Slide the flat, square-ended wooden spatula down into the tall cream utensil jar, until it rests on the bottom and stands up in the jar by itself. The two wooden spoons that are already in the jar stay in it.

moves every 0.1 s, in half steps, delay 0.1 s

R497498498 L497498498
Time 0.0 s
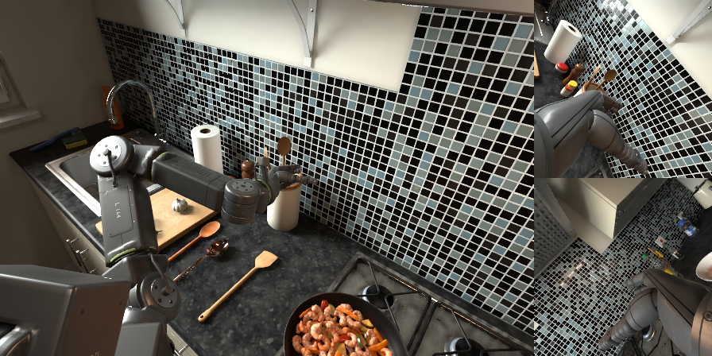C536 R575624258503485599600496496081t513490603i518589604m503590605r489590602l476588586e503688199 L525608398596509527528472408080t513510603i518411604m503411605r489410602l476412586e421597392

Lm500501500
Li498500500m500516499r500509501l500502501
Li496500500m500537488r500536496l502520506
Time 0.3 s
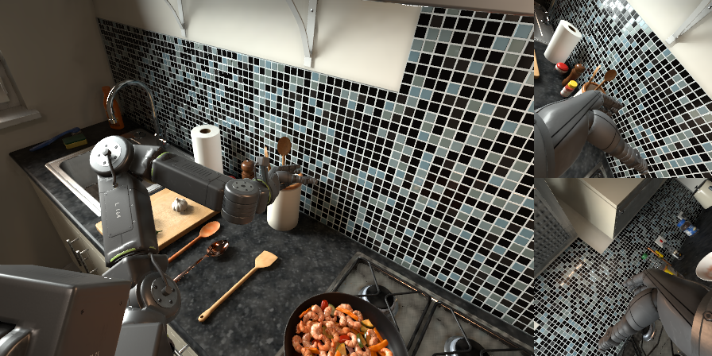C536 R575624257503485599600496496081t513490603i518589604m503590605r489590602l476588586e503688199 L525608398596509527528472408080t513510603i518411604m503411605r489410602l476412586e421597392

R498500499 L498498499i496500500m501548468r502554473l505545497
Li497500500m502537463r502546457l506552474
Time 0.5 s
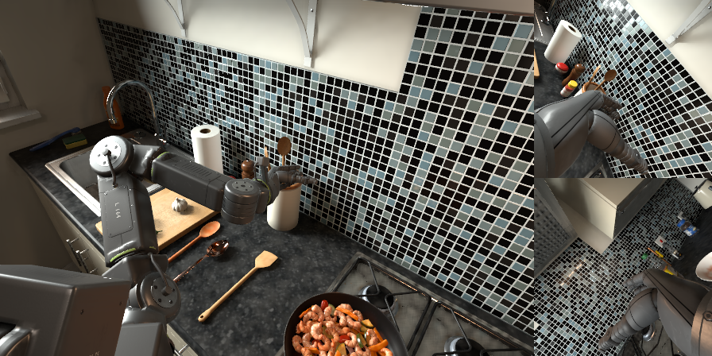C536 R575624257503485599600496496081t513490603i518589604m503590605r489590602l476588586e503688199 L525608398596509527528472408074t513510603i515411604m503437600r489432602l477423590e421597392

Lm502517472r502522461l504535460
Lr501504479
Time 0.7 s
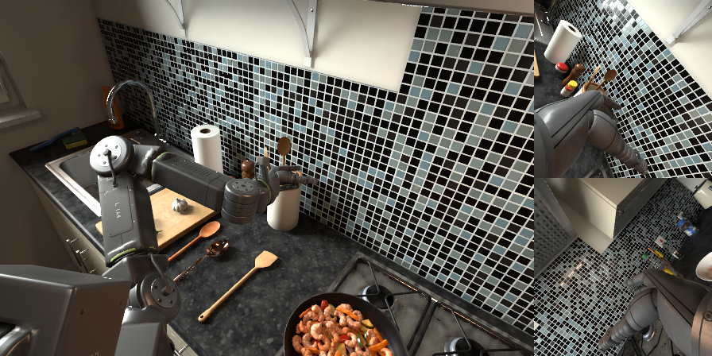C536 R575624258503485599600496496081t513490603i518589604m503590605r489590602l476588586e503688199 L525608398596509527528472408061t513510603i513411604m505462573r491466571l481464575e421597392

Lm500502494l500501486
Lm500500496r500500498l501500498
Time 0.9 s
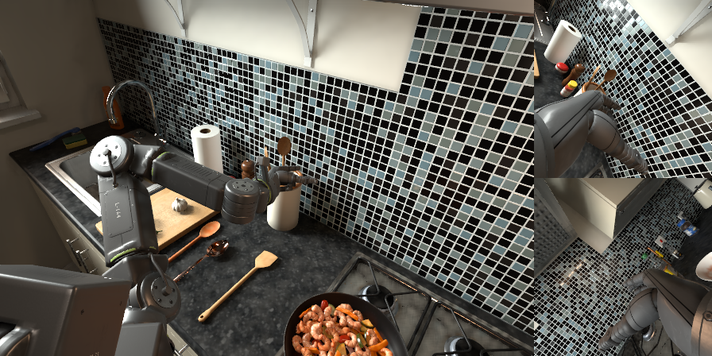C536 R575624258503485599600496496081t513490603i518589604m503590605r489590602l476588586e503689199 L525608398596509527528472408060t513511603i513411604m505463566r492467559l482468553e421597392

R497496498 L497496498r500499497l500499498
R498488499e500488500 L497488498l500499498e502490501
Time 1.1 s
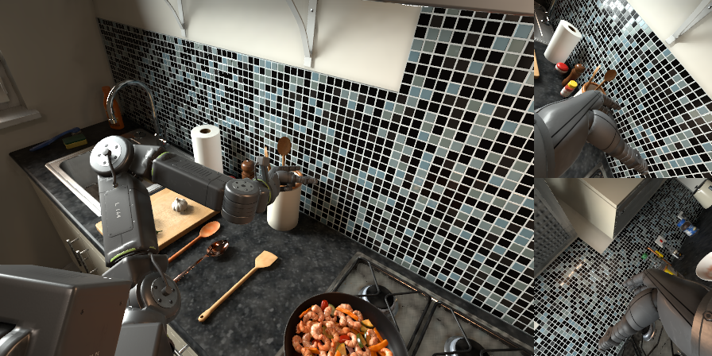C536 R575624258503485599600496496081t513490603i518589604m503590605r489590602l476588586e503689199 L525608398596509527528472408060t513511603i513411604m505464564r492467558l482468553e421597392

R498476499e500476500 L497476498r500500498e502476501
R498462496e499462502 L497462498e502462501
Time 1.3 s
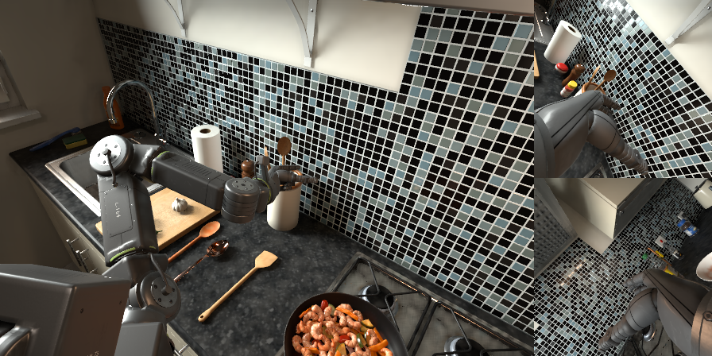C536 R575623258503485599600496496081t513490603i518589604m503590605r489590602l476588586e503688199 L525607398596509527528472408061t513511603i513411604m505463563r492466556l482467551e421597392

R497450498e500452500 L497450498e502452501
R497440498e504444501 L497440498e503446499
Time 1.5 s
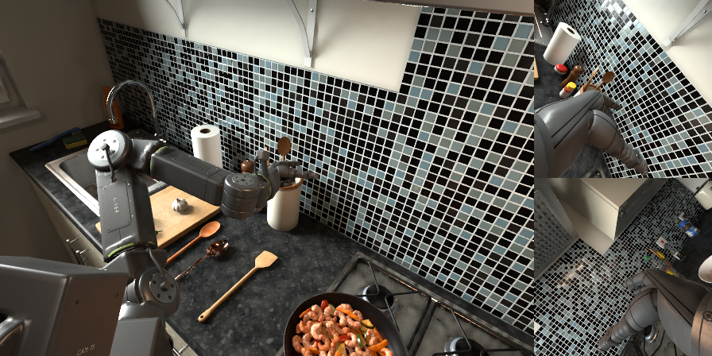C536 R575619258503485599600496496081t513490603i518589604m503590605r489590602l476588586e503685199 L525604398596509527528472408061t513511603i513411604m505463563r492466556l482467550e421594392

R498434499e507440500 L498432499e501444498
R498438499e506442499 L498436499e503446499
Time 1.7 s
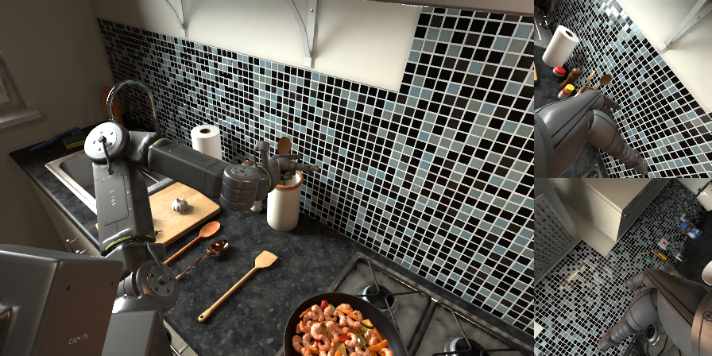C536 R575614258503485599600496496081t513490603i518589604m503590605r489590602l476588586e503680199 L525599398596509527528472408061t513511603i513411604m505463563r492466556l482467550e421589391

R498442499e503446499 L498442499e502446501
R497446498e500448500 L498446496e502448501
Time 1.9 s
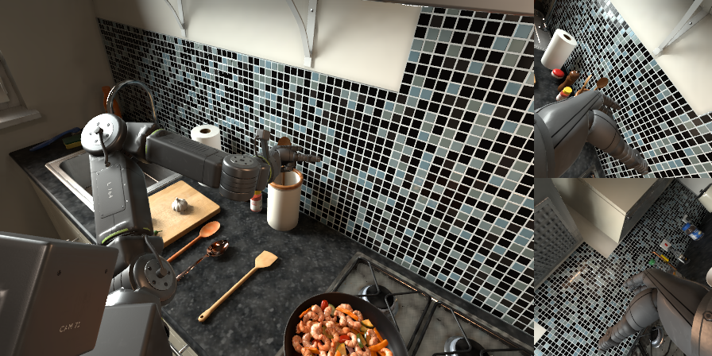C536 R575609258503485599600496496081t513490603i518589604m503590605r489590602l476588586e504675199 L525593399596509527528472408061t513511603i513411604m505463563r492466556l482467550e421584391

R497446498e502448501 L497446498e502448501
R497448498e500450500 L497448498e502448501
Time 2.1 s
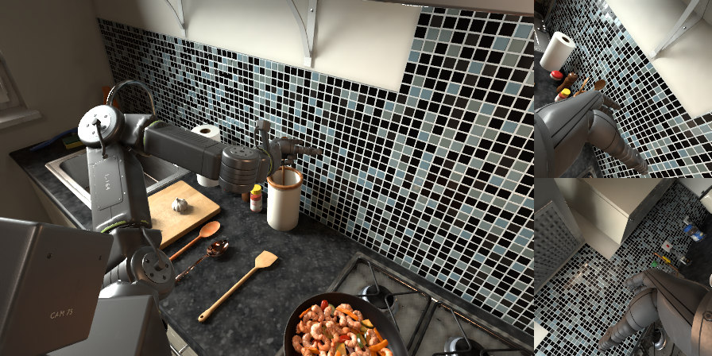C536 R575604258503485599600496496081t513490603i518589604m503590605r489590602l476588586e504670199 L525588398596509527528472408061t513511603i513411604m505463563r492466556l482467550e421580391

R498446496e500448500 L497448498e502448501
R498446496e500448500 L497446498e502448501
